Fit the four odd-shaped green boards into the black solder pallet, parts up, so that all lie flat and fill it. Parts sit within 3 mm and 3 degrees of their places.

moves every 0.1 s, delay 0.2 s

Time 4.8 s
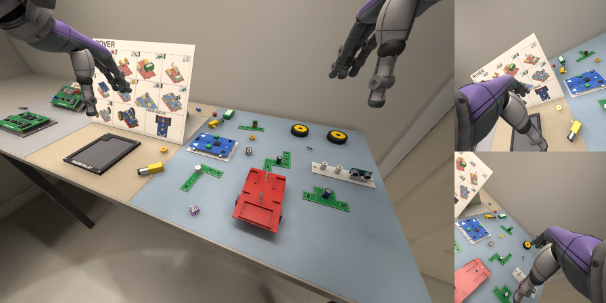C540 R549521314500600500509500600096t515488623i521606624m504606625r487607622e608505259 L438536336500600500491500400096t515512623i521394624m504394625r487393622e389530270 E505541

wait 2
Li501500500r500511501
Li502500500m501500500r500542494
Li502500500m502500500r502563467
Lr503551448
Lr503524456
Lr501504478
Lr500501493
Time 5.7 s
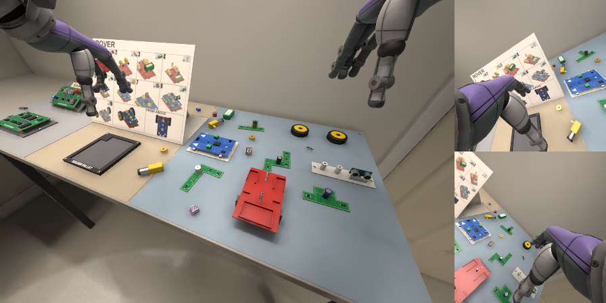C540 R549522314500600500509500600096t515488623i521606624m504606625r487607622e608505259 L438537336500600500491500400096t515512623i523394624m506394625r490460581e389530270 E505541

Li501502501r500499496
R508500501 L507504498500504500500t500494501i501509501m500506500r500499497
R520499503 L518510496500510500500t500489501i500514501m500512500
R536498505 L533518493500517500500t500489501i500512500m500512500
R549497507 L546525490500524500500t500488500i500510500m500512500
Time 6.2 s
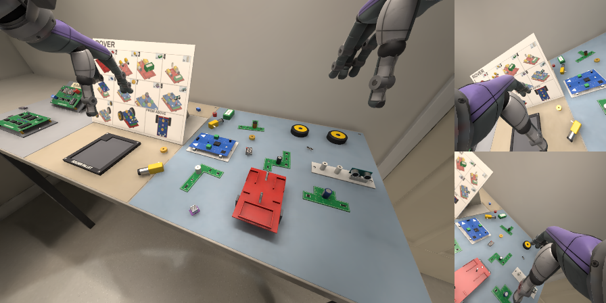C540 R551521314500600500509500600096t515488623i521606624m504606625r487607622e610506257 L440538335500600500487500401095t515509624i524401626m506397625r490460567e389531271 E505541

R557497509 L554530488500529500500t500487500i500511500m500512500
R558497509 L555530487500530500500t500487500i500512500m500512500
R555498508 L555531487500530500500t500487500i500511500m500512500e516515517
R549498507 L553532488499529499500t500490500i500505500m500511500e517515517
R540498506 L544536490499524499500t500497500i500504500m500505500
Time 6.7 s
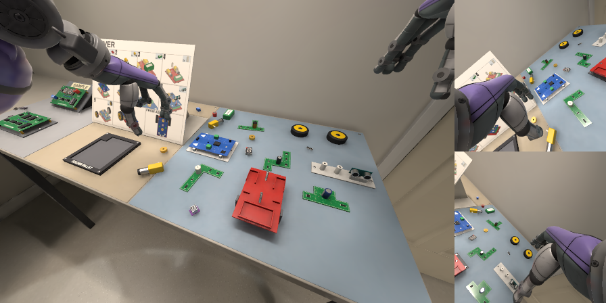C540 R577520318500600500509500600096t515488623i521606624m504606625r487607622e618514247 L464551330499600500445500417056t515489624i524420626m506417625r490460566e394538277 E505541

R529499505 L530541494500516499500t500498500m500503500
R516499503 L516538497500509499500i500503500m500502500
L506530498t501489499i499506499m500506499r500500498
L501518499t500499500i500501500m500501500r500500499
L499509500t499500500i500499500r500500501
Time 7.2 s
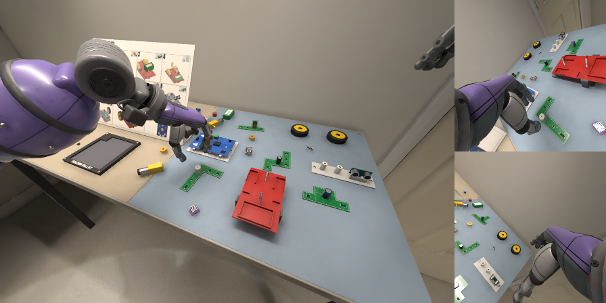C540 R593519320500600500509500600096t515488623i521606624m504606625r487607622e620516243 L481570326500600500421500438041t515482624i524426626m506426625r490460566e399547280 E505541

Lt499503500r500500501
Lt500501500
L500500500
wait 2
L500505501t500497500i500503500m500503500
L500510501t500495500i500505500m500505500
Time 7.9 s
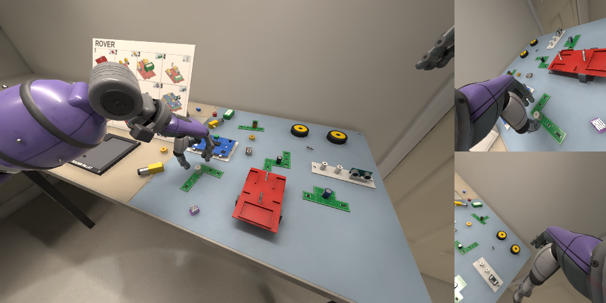C540 R593519320500600500509500600096t515488623i521606624m504606625r487607622e620515243 L481573326500600500421500438039t515480624i524426625m506427625r490460566e399548280 E505541

L500515501500500501500i500505500
L500515500t500496500i500505500m500505500
L500513500t500497500i500505500m500505500
L500509500t500497500i500505500m500505500
Lt500496500i500505500m501505500
